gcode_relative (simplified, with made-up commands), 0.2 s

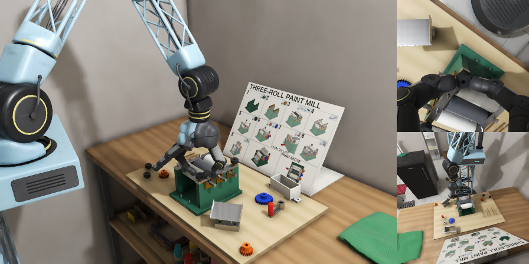R 504 -63 143, -3 4 -100, -67 74 5, 19, tips 0 -22 164, 30 126 156, 0 21 165, -30 126 156. Base. Camera 84 -971 720, 39 83 -41, 89 -45 -6

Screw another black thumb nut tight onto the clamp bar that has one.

G91 G1 X0.7 Y-0.3 Z0.5 A0.0 B0.0 C0.0 S20.8
M100 (thumb) 0.0 -2.7 0.4
M100 (middle) 0.0 2.9 0.9
